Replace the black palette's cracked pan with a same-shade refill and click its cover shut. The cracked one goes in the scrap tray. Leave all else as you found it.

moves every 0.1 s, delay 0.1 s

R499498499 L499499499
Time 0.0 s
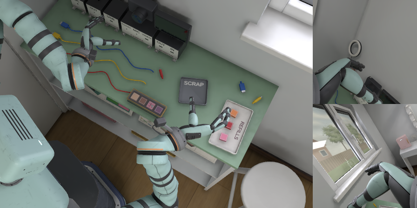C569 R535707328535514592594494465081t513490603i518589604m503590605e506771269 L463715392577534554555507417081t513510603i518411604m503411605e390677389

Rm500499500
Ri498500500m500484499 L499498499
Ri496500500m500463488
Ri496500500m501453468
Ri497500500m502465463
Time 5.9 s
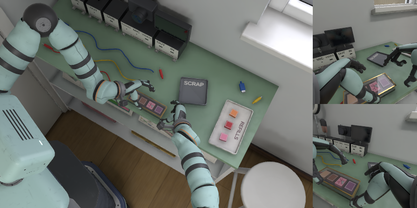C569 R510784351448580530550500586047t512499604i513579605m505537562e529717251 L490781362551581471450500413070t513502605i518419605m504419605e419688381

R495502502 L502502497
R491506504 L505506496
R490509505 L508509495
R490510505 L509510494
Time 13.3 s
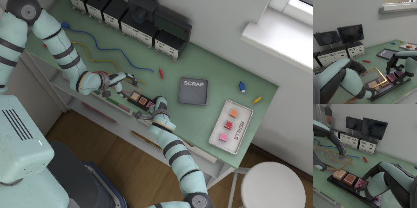C569 R495791359456586526551500586012t513522605i513557605m506537556e526730262 L475782370551581471450500414045t513490604i518433605m504433605e407689390

R499487500
R502479501500501500500t500505499i500496499
R517480506500502500500t500504499
R531485511500505500500m500500501
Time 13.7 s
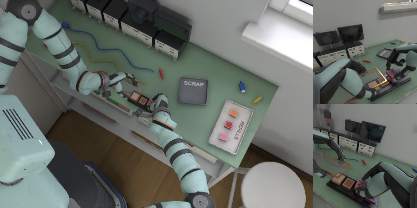C569 R498785361456586527553500585012t513522605i513557605m506537556e527725262 L475782370551581471450500414045t513490604i518433605m504433605e407689390

R534491512500511500500e499493506
R531496510501516500500e498502507
R527498510501518500500
R525498509501519500500
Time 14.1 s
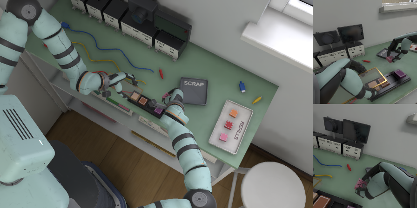C569 R513783367462585536569501572012t513522605i513557605m506537557e526724264 L475782370551581471450500413045t513490604i518433605m504433605e407688390

R525499508501519500500
R526499509501519499500t500506499i500495499
R527500510501519499500i501494499
R526503510500518500500t501507499m500500499
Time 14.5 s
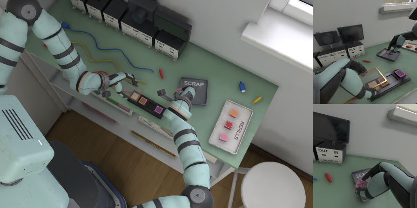C569 R525783371473585546587500550012t513522605i513557605m506537557e525728268 L475782370551581471450500413045t513490604i518433605m504433605e407689390

R526510509500512500500
R524517508501506499500
R517518506e494512512
R509516503t500505499i500495499
